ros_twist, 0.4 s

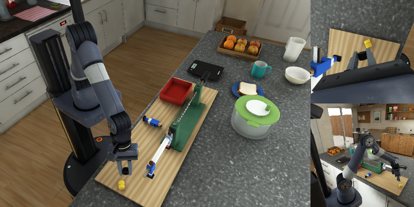R 537 -227 91, 22 -23 -95, -81 -59 -4, 26. Base. Camera 894 -537 899, -42 60 -69, 82 58 1

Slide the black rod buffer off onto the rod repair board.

twist: {linear: {x: -0.061, y: 0.045, z: -0.121}, angular: {x: -0.05, y: 0.09, z: 0.22}}
gripper: {position: 0.000}
cmd_vel: {linear: {x: 0.000, y: 0.000}, angular: {z: 0.000}}
